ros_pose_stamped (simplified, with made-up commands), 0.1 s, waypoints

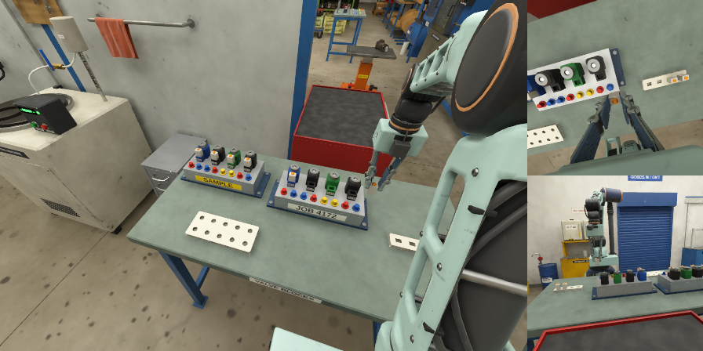R 504 -27 202, -1 -1 -100, 1 -100 1, 23. Base. Head 17 44. Camera -1 159 641, 69 21 -69, 29 -96 0
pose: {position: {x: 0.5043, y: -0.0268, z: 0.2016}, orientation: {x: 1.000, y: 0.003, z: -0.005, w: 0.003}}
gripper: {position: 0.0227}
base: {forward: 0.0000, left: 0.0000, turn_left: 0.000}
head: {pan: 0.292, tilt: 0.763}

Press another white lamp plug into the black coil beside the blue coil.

pose: {position: {x: 0.5288, y: 0.0685, z: 0.2176}, orientation: {x: 1.000, y: -0.001, z: 0.000, w: 0.005}}
gripper: {position: 0.0130}
base: {forward: -0.0003, left: 0.0000, turn_left: 0.000}
head: {pan: 0.297, tilt: 0.759}
